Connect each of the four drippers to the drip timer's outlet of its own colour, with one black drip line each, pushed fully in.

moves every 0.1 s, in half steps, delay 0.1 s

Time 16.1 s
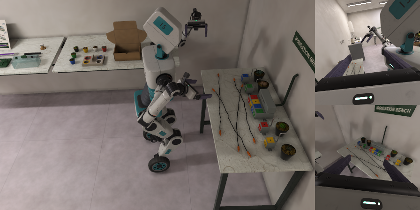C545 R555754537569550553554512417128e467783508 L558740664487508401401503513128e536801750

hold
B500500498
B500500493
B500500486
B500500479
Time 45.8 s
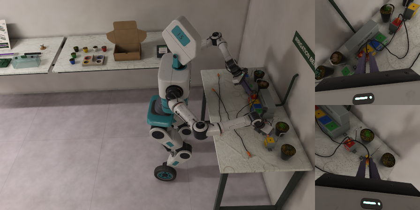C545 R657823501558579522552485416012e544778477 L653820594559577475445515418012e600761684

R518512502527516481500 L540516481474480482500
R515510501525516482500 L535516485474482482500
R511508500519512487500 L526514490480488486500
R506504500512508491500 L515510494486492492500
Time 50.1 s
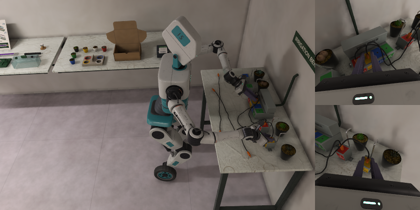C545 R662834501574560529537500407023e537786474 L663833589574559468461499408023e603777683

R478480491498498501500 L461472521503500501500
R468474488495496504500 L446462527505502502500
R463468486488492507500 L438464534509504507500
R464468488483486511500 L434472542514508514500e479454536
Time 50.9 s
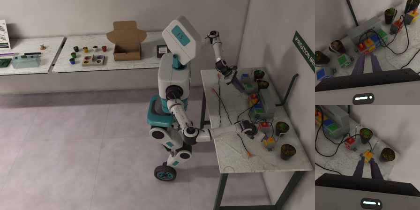C545 R649824497564572526549488414023e531781472 L642823603564571472454506411023e597764696

R460504500474480516500 L442506545521512522500
R460508500473480514500 L443508543521512522500
R461512499471480515500 L444508540521512522500
R465512498472480517500 L448508537523512521500
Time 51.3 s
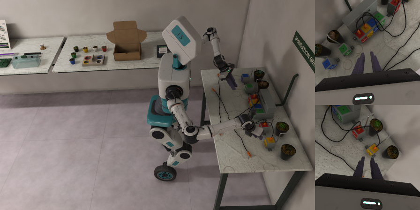C545 R639825496551584518565476428023e531778472 L627825614548585480443512418023e593760702

R468514499474480516500 L451508535522512519500
R470514499473480514500 L452508533520512520500
R471514498471480515500 L454510532520512520500
R473516497472480517500 L458512531521510522500e501488491
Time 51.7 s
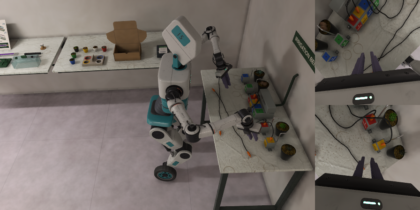C545 R632828496539592506578471445023e533777473 L617826621533594490434515426023e591758703

R477518496474480516500 L461512527521510522500
R483518494473480514500 L463512527520512520500
R485518495471480515500 L467514525520512520500
R488518496471480515500 L469518525520512520500
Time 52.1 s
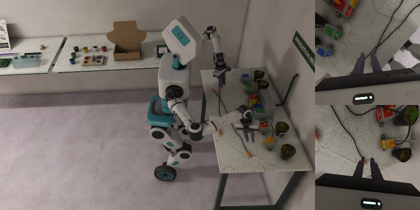C545 R627832495528596492588471463023e537775475 L608829627518598503426515435023e592756701

R490518495473482514500 L474518521520512520500
R492518496474482516500 L475518518520512520500
R495518498472480517500e532486518 L478520517522512519500
R498518494471480515500 L484520514522512519500
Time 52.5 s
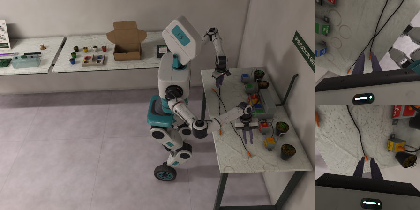C545 R625835494519595475595476482023e544774477 L602833632504598517418513444023e595757696

R498514494473480514500 L487520511520512520500
R499512496473480514500 L489520511520512520500
R499512498473480514500 L493518509520512520500
R502510499473480514500 L494516507520512520500e515508454
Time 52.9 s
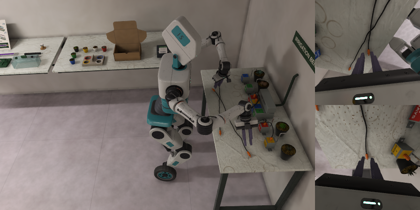C545 R625838493514590458599485502023e551772481 L600837634491594533412508454023e599760687

R502510499473482514500 L495514504520512518500e511498449
R502506499475482514500 L499512503517510517500e506492449
R501504497481486511500 L501508502513508512500e502490461
R499502498488492507500 L501504502507504508500e501492474
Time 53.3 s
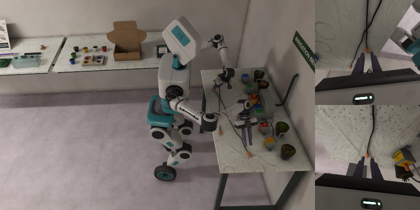C545 R625840493512582444598497517023e557772486 L599840635482587546408501462023e601761676

R500502500 L500500500503502503500
L500500500
hold
hold
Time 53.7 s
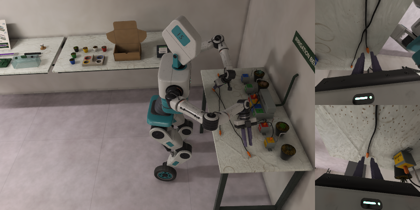C545 R625840493512580441598500519023e559772487 L599840635480585549407500463023e601760673

hold
R500510494 L498512505
R501522485 L493524511500498500500
R504536475 L492538518502496499500
R505542474500502500500 L491544521502496499500
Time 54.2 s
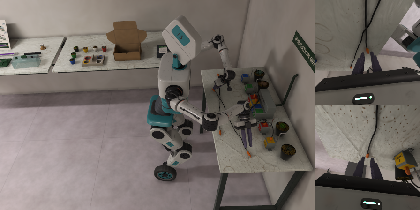C545 R625843491512580441598500519023e559773487 L598843637480585549407500463023e602761674

R503538480 L491540516
R502528489 L495528510
R502518493 L498518505
R501512497 L499512503
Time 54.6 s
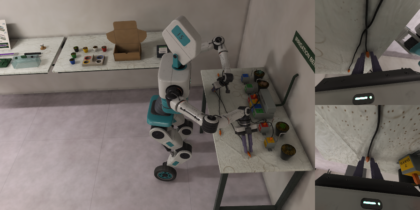C545 R626851487511580441598500518023e559776486 L597851640480585549408500461023e603765676

hold
R500502500 L500504500
R500502500500500500477 L500504500500498500477
hold
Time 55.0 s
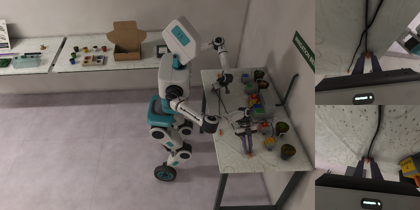C545 R626852486511580441598500518023e559777486 L597852640480585549408500461023e603765676

hold
hold
hold
L503504501500500500500
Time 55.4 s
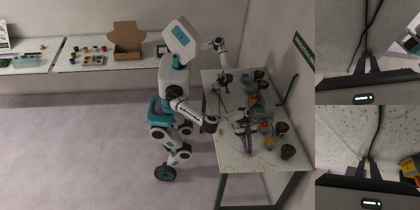C545 R626852486511580441598500518012e559777486 L596852640479585549408500460012e603766676

hold
hold
R503488503502500499500 L503490501499500498500
R502472506506502498500 L502474499497500497500
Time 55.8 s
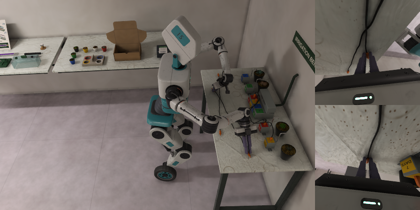C545 R626852486511580441598500518012e559777486 L596852640479585549408500460012e603766676

R499446515511508494500 L500446496493496492500
R497428527516514492500 L500426494486492486500
R499422539522518490500 L502416493483490483500e469440548
R502428551527518486500 L508416493480490482500
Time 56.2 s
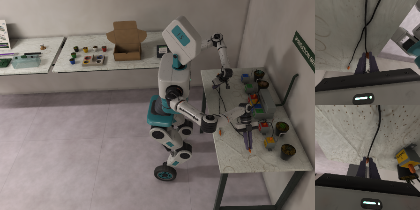C545 R626842490511584446599495513012e557773485 L597842639483589543409503458012e600759681

R501440559527520486500 L519422493480490480500
R502450568527520486500 L530432493480488480500
R505460575527520486500 L546448491480488480500
R505468577529520485500 L560462488480488480500
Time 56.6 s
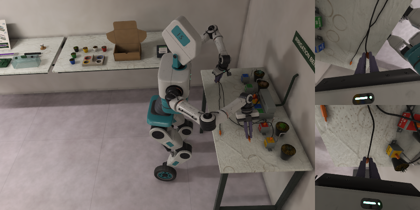C545 R627828502514591462598483496012e555769485 L600825638494596528414509449012e592749693

R508474578529520485500 L567478490480488480500
R510480577529520485500e504492505 L570488493479490478500
R512486577529520485500 L570496493478490476500
R513488574529520485500 L570500493479488478500e487508528
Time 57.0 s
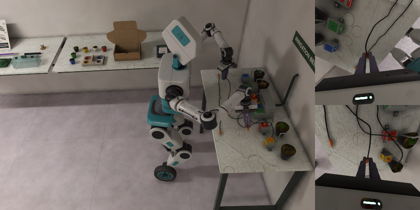C545 R628822519520596479594475477012e556767486 L614819636507599512421513440012e589749700

R515492574529520485500 L566504494479488478500
R518494572526518484500 L564504495481488477500
R520496570526518484500 L561504497479490478500
R523498566529520485500 L558504495479490478500
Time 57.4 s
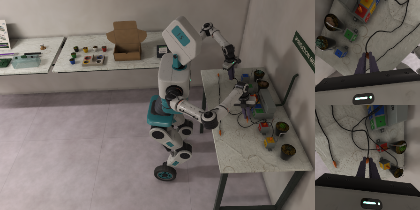C545 R632820535530595495586471457012e558768487 L629819634523597498429516431012e587752706

R528498562529520485500 L554506495479488478500
R531500559529520485500 L554506497479488478500
R535502555528520483500e504512500 L552506498479488478500
R538504550528520483500 L550506496479488478500
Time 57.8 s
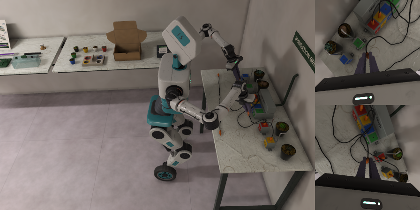C545 R637819549541591509574473439012e560771488 L641821634539591486438515423012e585757712

R539506543529518485500 L546506498478490476500
R544506539529518485500 L544508497479490478500
R547506534528520483500 L542508497479488478500
R547508527528520483500 L538508499479488478500
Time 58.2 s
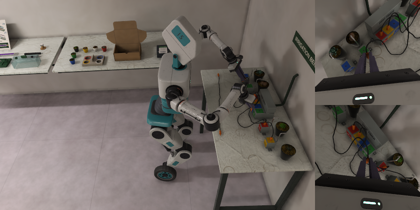C545 R646820559553583521562480424012e562775489 L651822633555580476447512416012e583763717

R545510524528520483500 L535508497479490478500e493526515
R546512521526520484500 L533508498479490478500e494526513
R542514516527520486500 L529510498479490478500
R538516511525518486500 L525510499480490482500
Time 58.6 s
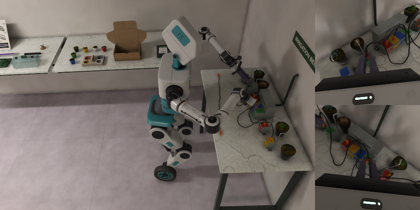C545 R656823565566570527547490412012e563781490 L659824632569566470455506411012e582769720

R528512507519514489500 L516506498486492486500
R516508503512508493500 L510504498490494491500
R506504500505504496500 L504502500495498493500
R502502499
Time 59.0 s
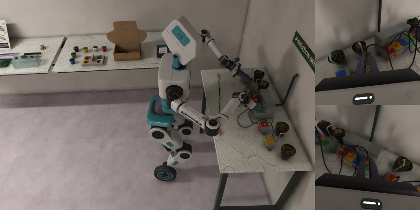C545 R662825566573561530537500407012e563787490 L663826632577554468461500408012e582775722

L500500500500500500500
hold
hold
hold
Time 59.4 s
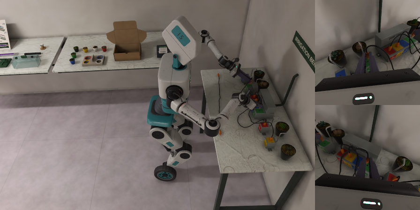C545 R663826566574560529537500407012e563788490 L663826632578553467461500408012e581776722

hold
hold
hold
R503510497 L502512506
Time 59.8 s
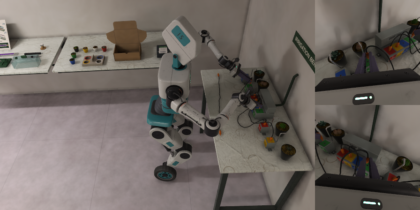C545 R663826566574560529537500407012e563788490 L663826632578553467461500408012e581776722

R506522493 L502522510
R504524494 L503524507
R500518496e501504502 L501518502
R499516498 L500514500
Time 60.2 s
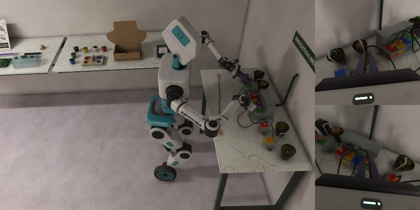C545 R663829565574560529537500407012e563790490 L664830633578553467461500408012e581778722

R500514500 L500514500
R500514500499500503500 L499516498501500502500
R500516500 L497516499
R497522499499500503500 L498524501501500504500
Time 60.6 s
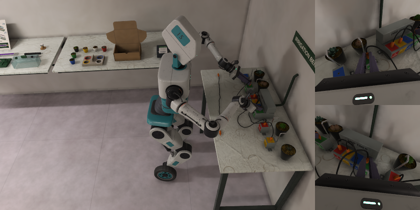C545 R663832565574561529537500407012e563790490 L664832633578553467461500408012e581779722

R497528499500500504500 L496532501502500506500
R497534499498500507500 L496534501503500507500
R497542499497500510500 L494544502502498510500e509500490
R495546498497502510500 L494550502502500512500e509500490
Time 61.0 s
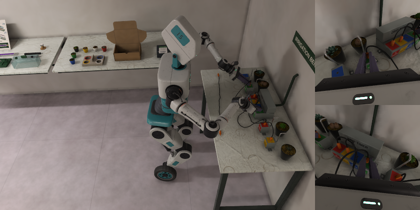C545 R663835565574561529537500407012e563792490 L664835633578553468461501408012e582780722

R495554498496502512500 L493554503505500513500
R495554498 L493556505
R495550498 L495552504
R496536500498500511500 L496536501502500512500
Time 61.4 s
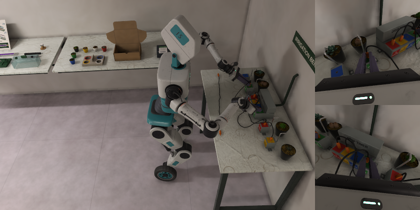C545 R663835565575560529536499407012e563792491 L664835633579552468462501408012e582780721

R497520499499500509500 L496522501502500510500
R500506500500500504500 L498508501500500506500
R500496500501500502500 L500498500501500502500
R500492500500500500500 L500496500
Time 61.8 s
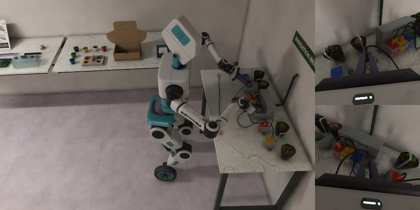C545 R663835565574561529536500407012e563792490 L664835633578553467462500408012e582780722

hold
hold
R500492500501500497511 L500496500499500498511
hold
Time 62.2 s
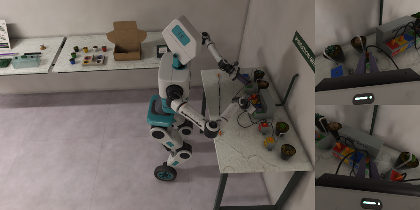C545 R663835565574561529536500407012e563792490 L664835633578554468462500408012e582780722

hold
hold
hold
hold
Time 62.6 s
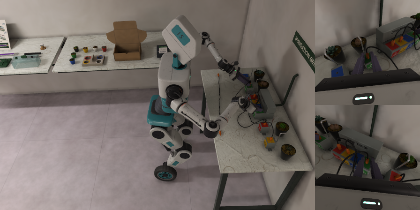C545 R663833565575560529536500407023e563792490 L664834633578553467461500408023e582780722

R498502501 L499502503
R490494495 L489496506
R478482491 L478486508
R458468484497498503500 L462472518503502501500
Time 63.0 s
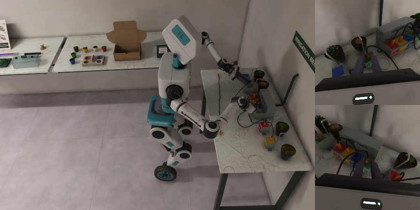C545 R662833565575560529536500407023e562792489 L662834634578553467462500408023e581780723

R440460477494496507500 L449464530506504504500
R428462473488492509500 L444464538512508510500
R423472471483488513500 L444470544520512514500
R421484472479486518500 L447482552525516516500
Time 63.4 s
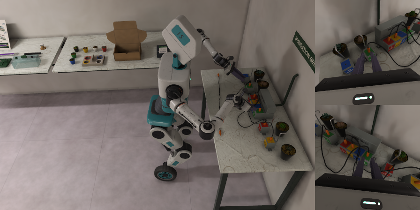C545 R649825560570565528540496409023e555786483 L651826641574559468457504410023e572777730

R420496474475484520500 L450492555529518519500
R423502476475482520500 L453500556529518519500
R426506474476482522500e479470491 L454504554529518519500
R429508475476482522500 L452506550529518519500
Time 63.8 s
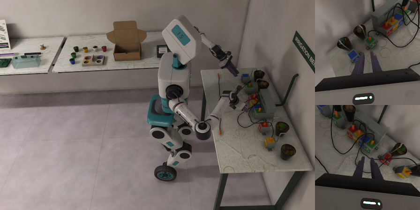C545 R632823554558578524552487416023e548780479 L640824653562574473445516418023e562774736

R431510476474482521500 L455506547529518519500e483486506
R434510478474484521500 L457508544529518521500e493486503
R437508479476484522500 L458508543529518521500
R442510481476482522500 L462510540529518519500
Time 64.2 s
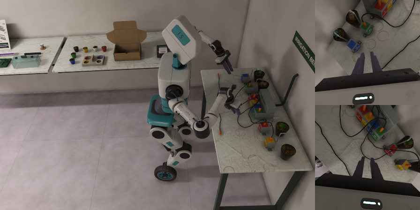C545 R617825549543589514564481426023e546775478 L631826663547586482431523431023e558772737

R444510482475482520500 L463510537530518519500
R449510483475484520500 L466510534530518519500
R453512483475484520500 L468512533529518519500
R456514484475484520500 L471514530529518519500
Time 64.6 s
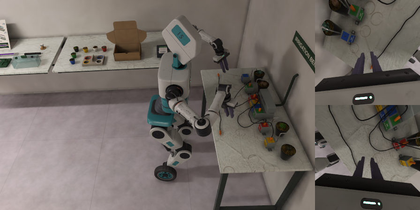C545 R605827545528596502576479439023e548773479 L623828671533594496419526447023e559771736

R458516486475484520500 L474516527529518519500
R463518486475484520500 L477518524529518519500
R469518486475482520500 L479520523529518519500
R474518486475482520500e534488528 L484522519528518517500
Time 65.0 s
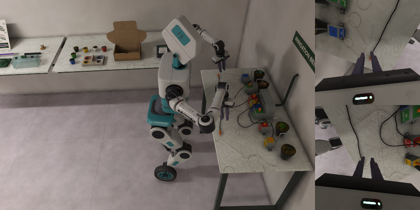C545 R596831542514598486586481453023e553771483 L617831676520597513409523464023e565768733

R477520489475484520500e537488531 L487520516528518517500e539478468
R482522492475484520500e539484535 L490520514529518519500
R486522492475484520500e537476537 L494518513529518519500
R491520493475484518500e538472544 L495520510528518517500
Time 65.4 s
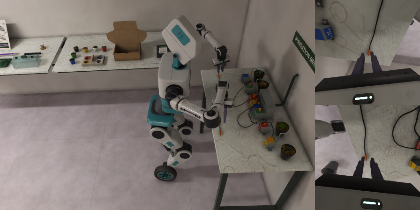C545 R592835540504596472593486466023e561768490 L615835680511595530404517480023e573764726

R493518494477484517500e537474548 L498516507528518517500
R498514494477484519500e536474551 L500514504528518517500
R499512496479484518500e532472552 L501512502525516516500
R499510498483488513500e524478542 L501508502519512512500
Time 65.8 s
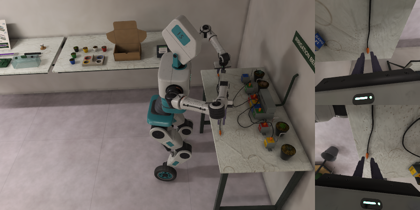C545 R591839538494588452598496481023e569762500 L614839681503586550400505498023e584761716

R500506500490492508500e515486529 L499504503511508507500
R500502500 L500502500505504502500
hold
hold
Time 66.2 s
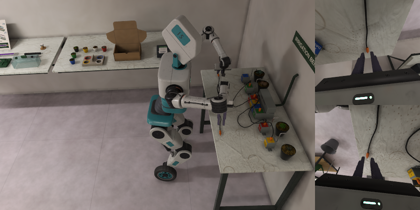C545 R591840538492584447599500486023e573759507 L614840682502582557400500503023e588761710

hold
hold
R498512494e500492504 L498510507
R497526486500502500500e498488505 L499524513
R497536480497504499500e499502498 L499538520
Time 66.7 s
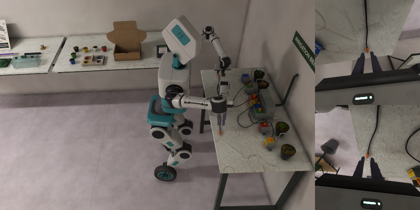C545 R591841537492584447599500486023e573758507 L614841682502582557400500503023e588761711

R496544478500504500500e501520491 L500544523498502501500
R497540482e500520489 L501538519
R498530490 L500528511
R500518494 L500520506
